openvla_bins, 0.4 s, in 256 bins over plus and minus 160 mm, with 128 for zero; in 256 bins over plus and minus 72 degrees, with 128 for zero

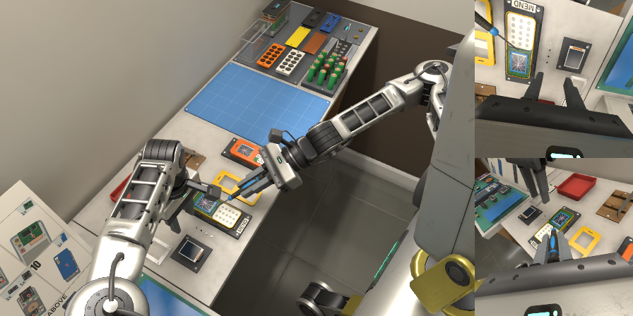R 17 71 816, -81 54 24, -34 -75 57, 16. L -119 132 773, 4 64 77, -50 67 -54, 41. Base. Camera 759, 3 -61 -79

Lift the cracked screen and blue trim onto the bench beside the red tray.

128 128 128 128 128 128 0 166 104 160 125 133 124 95 128 128 128
